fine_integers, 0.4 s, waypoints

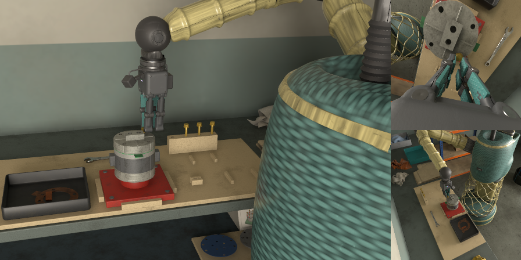R 646 -66 180, 1 1 -100, 94 -34 1, 12. Base. Camera -247 658 642, 66 -65 -38, -69 -72 3
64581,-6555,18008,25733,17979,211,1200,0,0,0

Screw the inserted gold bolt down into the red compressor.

65530,-6665,18028,21348,23081,105,2700,7,6,0
